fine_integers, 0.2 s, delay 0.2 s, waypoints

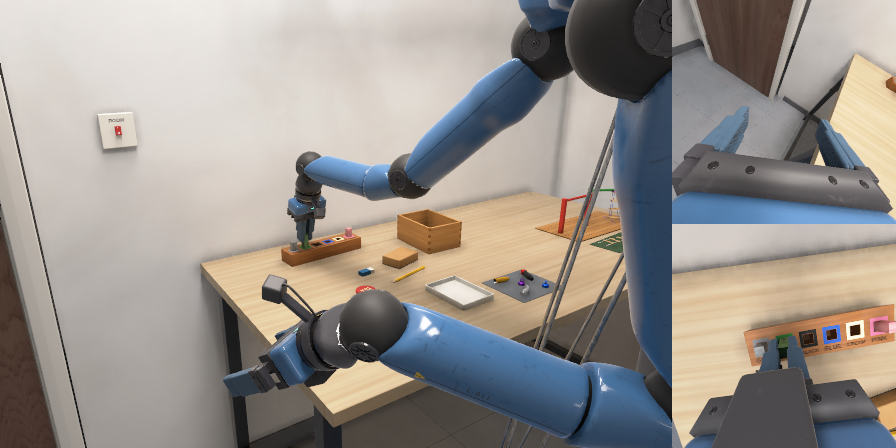R 618 -576 72, 19 -25 -95, -68 -73 6, 14. L 465 131 143, 76 -36 -54, -36 -93 12, 94. Base. Camera 224 672 530, 22 -92 -31, -97 -23 -2
61824,-57550,7227,27474,-10684,4022,1396,46504,13131,14277,25087,-3867,13243,9400,0,0,0

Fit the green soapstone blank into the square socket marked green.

61782,-58001,5703,28165,-11090,3679,844,46477,13108,14276,25120,-3880,13213,9400,4,16,8
